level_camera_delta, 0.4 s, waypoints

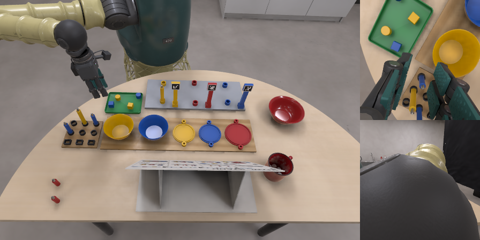R -278 640 596, 11 99 2, 23 0 -97, 34. Camera 827, 3 81 58, 100 -4 0

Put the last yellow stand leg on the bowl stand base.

R385538455502488497500
